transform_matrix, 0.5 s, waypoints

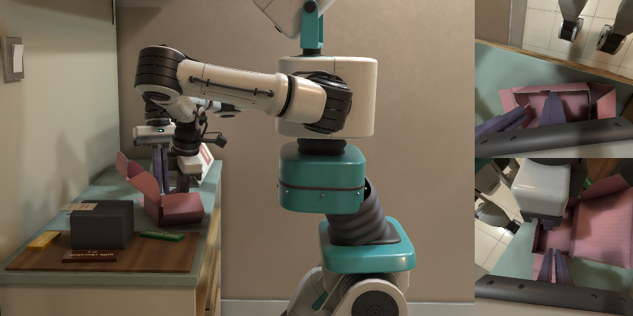R 443 -81 54, -11 24 -97, 88 47 1, 8. L 383 -25 15, 14 -24 -96, -45 85 -28, 0. Base. Camera 104 1290 412, 10 -98 -19, -99 -10 1
right matrix: -0.456 0.883 -0.111 0.443 0.851 0.469 0.235 -0.081 0.260 0.013 -0.966 0.054; gripper: 0.008
left matrix: -0.882 -0.451 0.138 0.383 -0.472 0.848 -0.242 -0.025 -0.008 -0.279 -0.960 0.015; gripper: 0.000
base: 0.000 0.000 0.000

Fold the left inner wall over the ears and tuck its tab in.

right matrix: -0.453 0.883 -0.118 0.443 0.853 0.468 0.230 -0.082 0.258 0.003 -0.966 0.045; gripper: 0.010
left matrix: -0.882 -0.453 0.133 0.373 -0.471 0.839 -0.273 0.006 0.012 -0.303 -0.953 0.043
